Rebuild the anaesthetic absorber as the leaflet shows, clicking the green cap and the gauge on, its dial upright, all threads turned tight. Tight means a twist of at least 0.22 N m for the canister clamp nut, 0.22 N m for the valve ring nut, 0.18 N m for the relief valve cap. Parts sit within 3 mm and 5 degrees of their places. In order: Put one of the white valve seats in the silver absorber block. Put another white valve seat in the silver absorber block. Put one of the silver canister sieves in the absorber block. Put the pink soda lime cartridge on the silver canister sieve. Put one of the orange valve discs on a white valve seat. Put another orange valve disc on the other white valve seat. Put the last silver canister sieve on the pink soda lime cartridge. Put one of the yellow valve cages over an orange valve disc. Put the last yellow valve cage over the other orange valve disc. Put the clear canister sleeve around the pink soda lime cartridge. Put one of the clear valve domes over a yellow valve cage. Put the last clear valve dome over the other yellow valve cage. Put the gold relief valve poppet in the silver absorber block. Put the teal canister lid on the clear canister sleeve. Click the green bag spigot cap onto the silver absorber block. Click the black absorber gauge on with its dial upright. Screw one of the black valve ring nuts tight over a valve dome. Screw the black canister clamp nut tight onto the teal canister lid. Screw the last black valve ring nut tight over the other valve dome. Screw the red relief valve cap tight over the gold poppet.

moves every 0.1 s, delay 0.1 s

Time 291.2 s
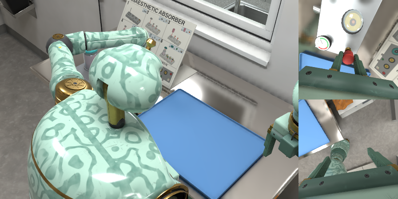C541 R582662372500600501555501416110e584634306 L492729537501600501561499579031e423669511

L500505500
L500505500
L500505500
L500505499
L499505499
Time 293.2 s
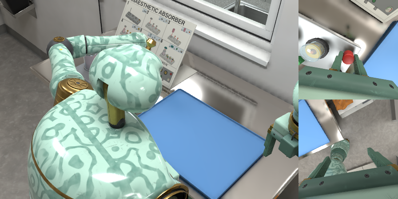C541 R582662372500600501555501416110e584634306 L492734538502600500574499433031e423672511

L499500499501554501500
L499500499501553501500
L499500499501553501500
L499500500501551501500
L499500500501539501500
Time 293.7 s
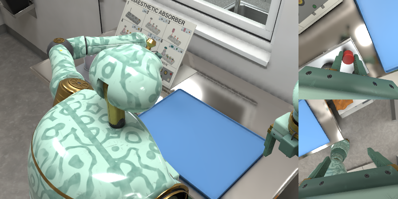C541 R582662372500600501555501416110e584634306 L492734537502600500483500401031e424673511

L499500500501525500500
L499500500501518500500
L499500500501517500500
L499500500501518500500
L499500500501520500500
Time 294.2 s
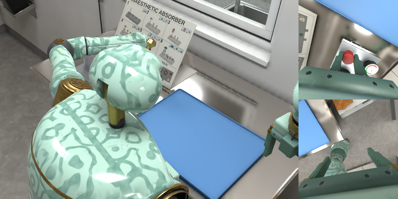C541 R582662372500600501555501416110e584634306 L492734537502600500441501419031e424674511

L499500500501532500500e499497500
L499500500501546500500
L499500500501552500500
L499500500501553500500
L499500500501553500500
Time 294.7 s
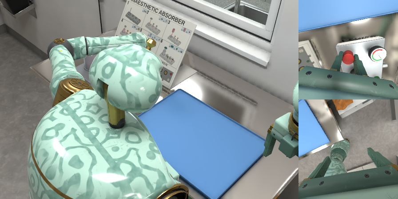C541 R582662372500600501555501416110e584634306 L492734537501600500402501483031e424674511

L500500500501553500500
L500500500501552500500
L500500500501552500500
L500500500500553500500
L500500500500553500500
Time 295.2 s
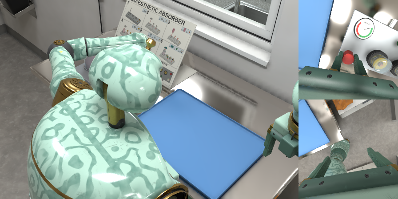C541 R582662372500600501555501416110e584634306 L492734537501600500433500574031e424675511

L500500500500553500500
L500500500500549500511
L500500500500531500500
L500500500500507500500
L500499500500478500500
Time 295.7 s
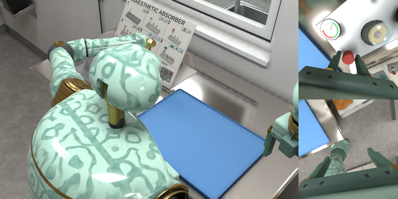C541 R582662372500600501555501416110e584634306 L492734537501600500504500600042e424676510

L500499500500456499500
L500500499500447499500
L499500499500446500500e500495501
L499499500500446500500
L500499500500445500500
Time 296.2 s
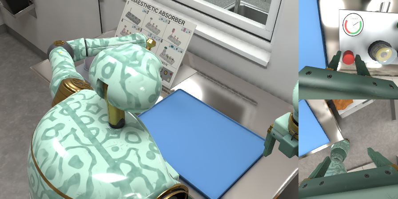C541 R582662372500600501555501416110e584635306 L492734537501600500427501568042e423674511

L500500500500445500500
L500500500500446500500
L499500500500446500500
L499499499500446500500
L500499499500446500500
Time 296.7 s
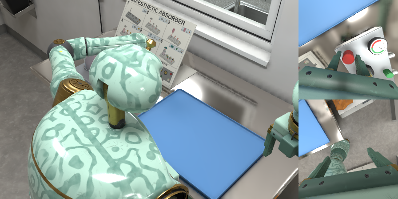C541 R582662372500600501555501416110e584635306 L492734537501600500404501471042e423674511

L500499500500446500500
L500500500500446500500
L500500500500445500500
L500500500500445499500
L500499499500446499500
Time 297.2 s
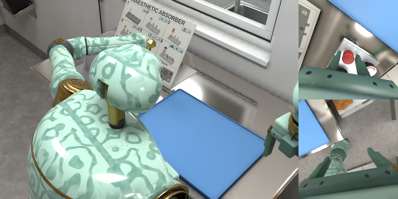C541 R582662372500600501555501416110e584635306 L492734537501600500477501403042e423673511

L499499499500446500500e499495500
L500500500500446500500
L500500500500446500500
L500500499500446500500
L500499500500445499500
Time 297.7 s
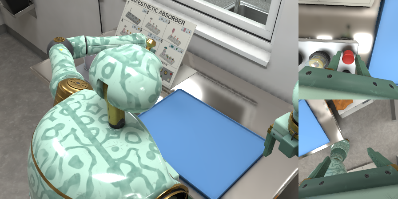C541 R582662372500600501555501416110e584634306 L492734537501600501572500431042e424672511

L500499500500446499500
L499500500500446500500
L500500499500446500500
L500499499500445499500
L500499500500445499500
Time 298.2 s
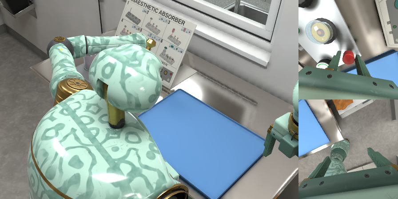C541 R582662372500600501555501416110e584634306 L492734537501600501596499527042e424672511

L499500500500446500500
L500500500500450500500
L500500500500469499500
L500499499500489499500
L499499499
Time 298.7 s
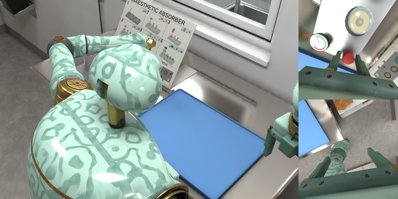C541 R582662372500600501555501416110e584634306 L492734537502600500548499588042e423671511

L499499500500501500477
L500500500
hold
hold
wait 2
L500500499500523500500e502497501
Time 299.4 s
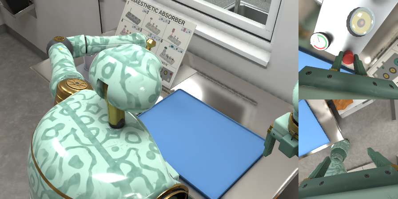C541 R582662372500600501555501416110e584634306 L492734537502600501548499588031e423671511

L500500499500546501500
L500500499500554501500
L500500499500555501500
L500500499500554501500
L499500499500554501500
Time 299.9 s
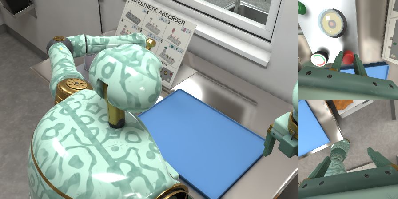C541 R582662372500600501555501416110e584634306 L492734537502600500598498521031e424671511

L499500499500555501500
L499500499500555501500
L499500499501555501500
L499500499501554501500
L499500499501554501500
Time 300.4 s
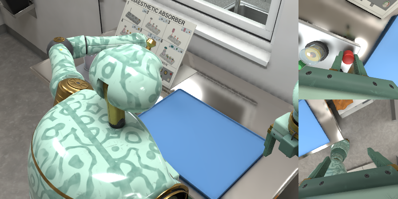C541 R582662372500600501555501416110e584634306 L492734537502600500567499426031e423672511

L499500500501555501500
L499500500501555501500
L499500500501554501500
L499500500501554501500
L499500500501555500500e499498500
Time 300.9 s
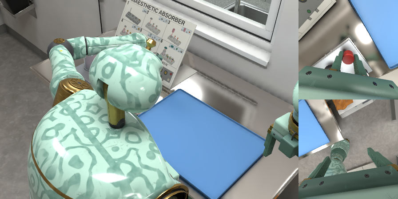C541 R582662372500600501555501416110e584634306 L492735537501600500470500405031e424674511

L499500500501554500500
L499500500501554500500
L499500500501555500500
L500500500501555500500
L500500500501554500500
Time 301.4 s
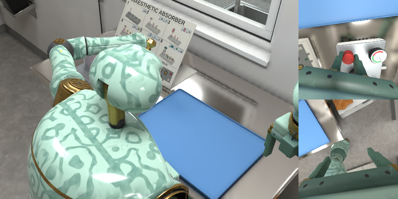C541 R582662372500600501555501416110e584634306 L492735537501600500403501477031e424674511

L500500500501554500500
L500500500500554500500
L500500500500554500500
L500500500500555500500
L500500500500555500500
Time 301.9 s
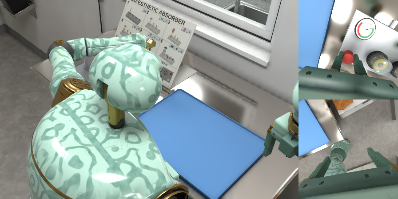C541 R582662372500600501555501416110e584634306 L492735537501600500431501572031e423675511

L500500500500554500500
L500500500500550500511
L500500500500531500500
L500499500500511500500
hold
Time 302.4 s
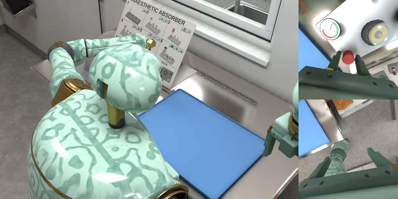C541 R582662372500600501555501416110e584634306 L492735537501600500504500600042e423676510

L500500500500496500500
L499500500500477500500
L500500500500456500500e501495501
L500499499500447500500
L499499499500445500500
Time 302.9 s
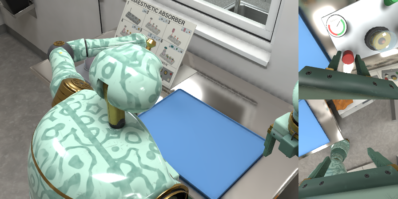C541 R582662372500600501555501416110e584634306 L492735537501600500461500592042e424675511

L499500500500446500500
L500500500500446500500
L500500500500445500500
L500499500501446500500
L500499500501446500500
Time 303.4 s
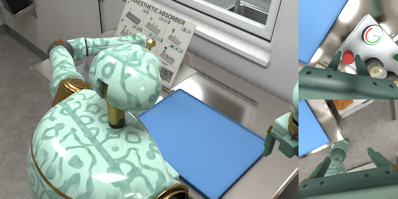C541 R582662372500600501555501416110e584634306 L492735537501600500401501512042e424674511

L499499499500446500500
L499500499500446499500
L500500500500445499500
L500500500500445500500
L500500500500446500500
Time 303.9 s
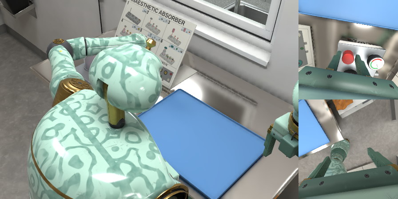C541 R582662372500600501555501416110e584634306 L492735537501600501440502420042e423674511

L500499500500446500500
L500499499500446499500
L500500499500446499500e501495501
L499500500499446500500
L500499500500445500500
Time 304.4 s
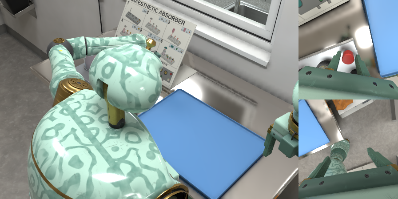C541 R582662372500600501555501416110e584634306 L492735537501600501537500407042e424672511

L500499499500445500500
L500500499500446499500
L499500500500446499500
L500499500500446499500
L500499500500446500500
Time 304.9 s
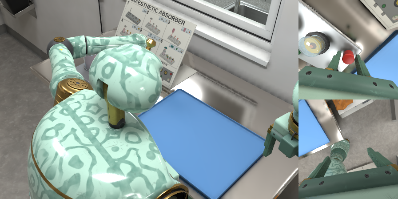C541 R582662372500600501555501416110e584634306 L492735537501600501599499486042e423672511

L500500500500445500500
L500500500500446499500
L499500499500446499500
L499499499500450500500
L500499500500469500500
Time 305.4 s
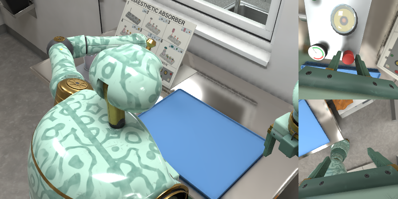C541 R582662372500600501555501416110e584634306 L492735537501600501563499578042e424671511

L500500500500489500500
hold
L500499500500500500477
L500499500
hold
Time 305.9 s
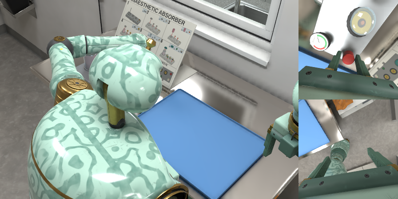C541 R582662372500600501555501416110e584634306 L492735537501600501547499588031e424671511

hold
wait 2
L500499499500523500500
L500499499500547500500
L500499499500554500500e500499500
L500499499500554500500
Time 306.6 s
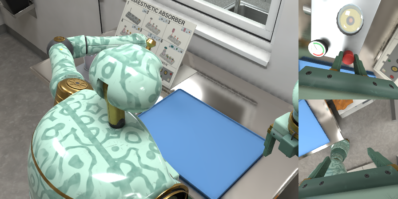C541 R582662372500600501555501416110e584634306 L492735537501600501581499558030e424671511

L500499499500554500500
L500499499500554501500
L500499499500555501500
L499499499500554501500
L499499499500554501500
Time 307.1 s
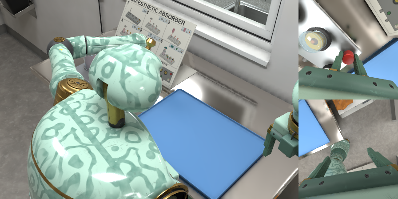C541 R582662372500600501555501416110e584634306 L492735537502600500591499460030e423672511

L499499499501555501500
L499499499501555501500
L499499500501554501500
L499499500501554501500e502499501
L499499500501554501500
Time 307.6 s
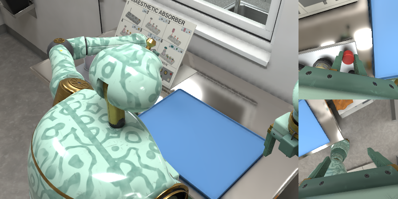C541 R582662372500600501555501416110e584634306 L492735537502600500511500401030e424673511

L499499500501554500500
L499499500501555500500
L499499500501555500500
L499499500501554500500
L499499500501554500500
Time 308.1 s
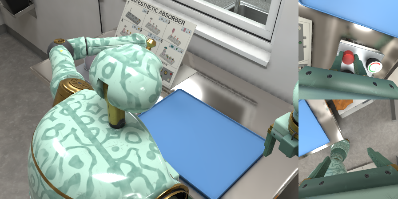C541 R582662372500600501555501416110e584634306 L492735537501600500420501440030e424674511

L500499500501554500500
L500499500501554500500
L500499500501555500500
L500499500501555500500
L500499500501554500500
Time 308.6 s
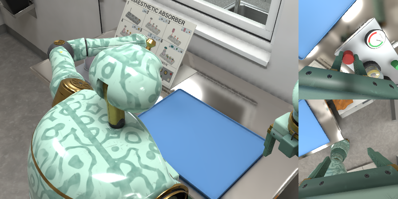C541 R582662372500600501555501416110e584634306 L492735537501600500408501539030e424675511

L500499500500554500500e499497500
L500499500500554500500
L500499500500555500500
L500499500500551500511
L500499500500531500500
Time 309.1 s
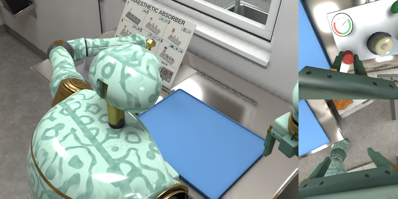C541 R582662372500600501555501416110e584634306 L492735537501600500486500599030e423675511

L500500500500510500500
hold
L499499500500496500500
L499499499500478500500
L500500499500459500500
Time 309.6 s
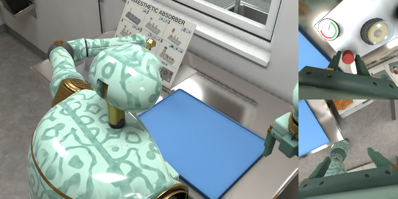C541 R582662372500600501555501416110e584634306 L492735537501600500497500600041e423675511

L500500500500451500500
L499500500500449500500
L499499500500449500500
L500499500500449500500
L500500500500449500500
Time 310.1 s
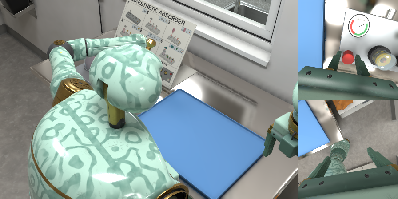C541 R582662372500600501555501416110e584634306 L492735537501600500418501557041e424675511

L500500499500450500500
L499499499500449500500
L499499500500449500500
L500500500500449500500
L500500500500449500500
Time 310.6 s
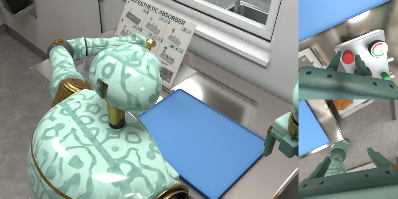C541 R582662372500600501555501416110e584634306 L492735537501600500407501464041e424674511

L500500500500449500500
L500499499500449500500
L500499499500449500500e501495501
L500500500500449500500
L500500500500449500500
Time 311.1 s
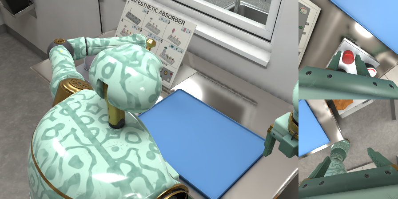C541 R582662372500600501555501416110e584634306 L492735537501600500478501403041e424673511

L500500499500449500500
L499499499500450499500
L499499500500449499500
L500499500500449500500
L500500500500449500500
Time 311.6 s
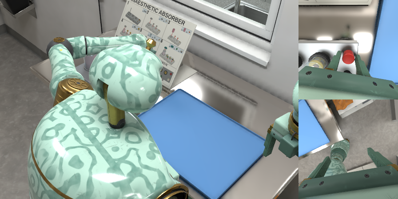C541 R582662372500600501555501416110e584634306 L492735537501600501568499427041e424672511

L500500500500449500500
L500500500500449500500
L500499499500449499500
L500499499500449499500
L499500500500449500500
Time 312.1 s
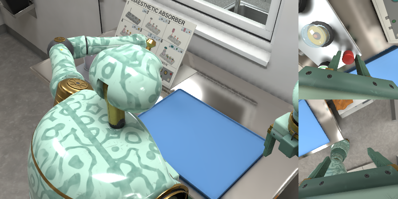C541 R582662372500600501555501416110e584634306 L492735537501600501599499516041e424672511

L500500500500453500500
L500499500500471500500
L500499500500490500500
hold
L500500499500500500477
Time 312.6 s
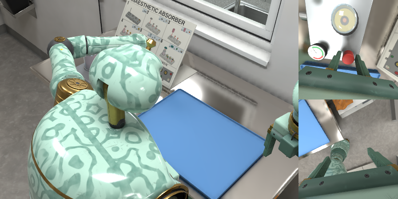C541 R582662372500600501555501416110e584634306 L492735537501600500576499565041e424672511

hold
hold
hold
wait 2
L499500500500522500500
L499500500500544500500e499497500
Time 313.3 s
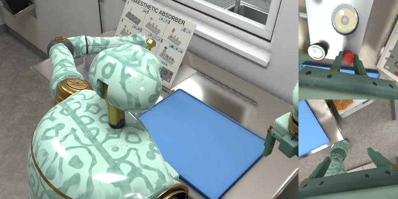C541 R582662372500600501555501416110e584634306 L492735537501600501578499562031e424672511

L500500500500551500500
L500500500500551500500
L500500500500552500500
L500500500500552500500
L500500500500551500500
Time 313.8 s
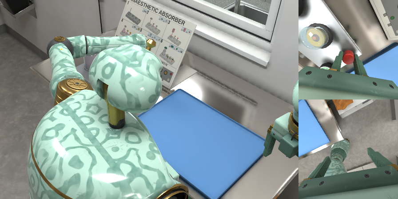C541 R582662372500600501555501416110e584635306 L492735537501600501595499470031e424672511

L500500500500549500500
L500500500500538500500
L500500500500526500500
L500500500500521500500
L500500500500520501500
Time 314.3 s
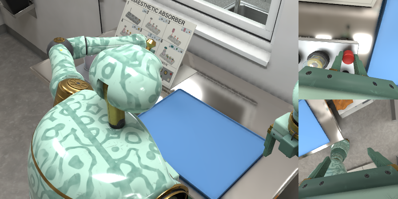C541 R582662372500600501555501416110e584635306 L492735537502600500551499414031e424673511

L500500500500519501500
L500499500500519500500
L500499500501520500500
L500499500501520500500
L500499500501520500500
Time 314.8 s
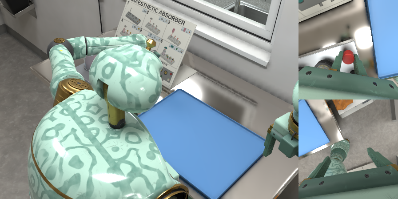C541 R582662372500600501555501416110e584635306 L492735537502600500516500401031e424673511

L500499500501519500500
L500499500500494500500
hold
hold
hold
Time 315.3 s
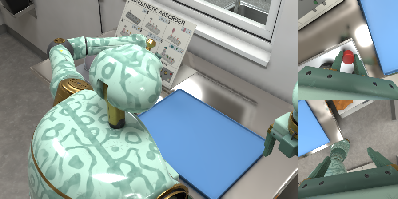C541 R582662372500600501555501416110e584635306 L492735537502600500509500400031e424673511

hold
L500499500500506500500
L500499500500512500500
L500499500500509500500
L500499500500504500500
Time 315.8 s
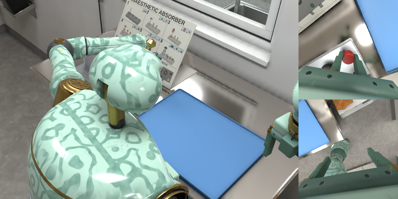C541 R582662372500600501555501416110e584635306 L492735537501600500500500400031e424673511

hold
hold
L500499500500501500512
hold
hold
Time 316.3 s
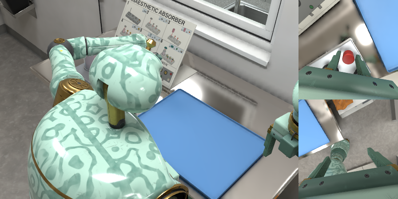C541 R582662372500600501555501416110e584635306 L492735537501600500499500400043e424673511

L499500499
L499494499
L500482499
L498468498500500500540
L494455494500500500540
L488452488500500500540
